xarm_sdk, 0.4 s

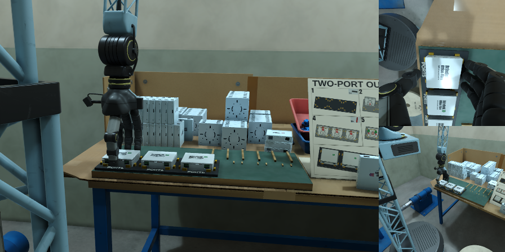R 473 189 63, -1 0 -100, 93 36 -1, 100, tips 0 -62 176, 30 61 178, 0 61 178, -30 61 178. Base. Camera -257 -421 339, 86 46 -21, 47 -88 1
arm.set_servo_cartesian([473.0, 189.4, 63.2, -179.5, -0.2, 110.8])
arm.set_gripper_position(559)
arm.move_thumb(0.0, -62.1, 175.8)
arm.move_index(30.3, 61.2, 178.1)
arm.move_middle(0.0, 61.4, 178.2)
arm.move_ring(-30.3, 61.5, 178.2)
base.move(0.0, 0.0, 0.0)

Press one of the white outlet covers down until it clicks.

arm.set_servo_cartesian([476.8, 190.9, 76.0, -180.2, -0.3, 110.8])
arm.set_gripper_position(560)
arm.move_thumb(0.0, -62.1, 175.7)
arm.move_index(30.3, 61.4, 178.1)
arm.move_middle(0.0, 60.4, 178.2)
arm.move_ring(-30.3, 60.6, 178.2)
